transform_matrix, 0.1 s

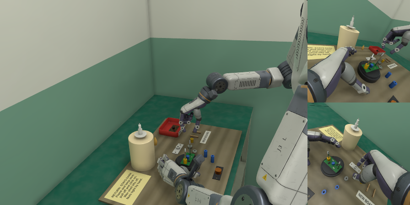R 470 -153 119, -4 20 -98, 96 27 2, 16, tips 15 25 125, 16 68 125, 6 44 74, -10 40 66, -22 39 60. L 456 -2 49, -1 -87 -50, -97 13 -20, 96, tips 15 24 116, 21 -118 116, 5 -119 118, -12 -119 114, -28 -115 94. Base. Camera 181 748 696, 40 -81 -43, -91 -42 -6
right matrix: -0.272 0.962 -0.041 0.470 0.940 0.274 0.203 -0.153 0.206 0.017 -0.978 0.119; gripper: 0.016; thumb: 0.015 0.025 0.125; index: 0.016 0.068 0.125; middle: 0.006 0.044 0.074; ring: -0.010 0.040 0.066; little: -0.022 0.039 0.060
left matrix: -0.233 -0.972 -0.010 0.456 -0.485 0.126 -0.866 -0.002 0.843 -0.197 -0.500 0.049; gripper: 0.096; thumb: 0.015 0.024 0.116; index: 0.021 -0.118 0.116; middle: 0.005 -0.119 0.118; ring: -0.012 -0.119 0.114; little: -0.028 -0.115 0.094
base: 0.000 0.000 0.000

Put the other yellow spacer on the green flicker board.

right matrix: -0.266 0.963 -0.045 0.480 0.942 0.270 0.200 -0.201 0.205 0.011 -0.979 0.093; index: 0.015 0.068 0.125; little: -0.021 0.039 0.060
left matrix: -0.233 -0.972 -0.011 0.456 -0.484 0.126 -0.866 -0.002 0.843 -0.197 -0.500 0.049; little: -0.028 -0.116 0.094
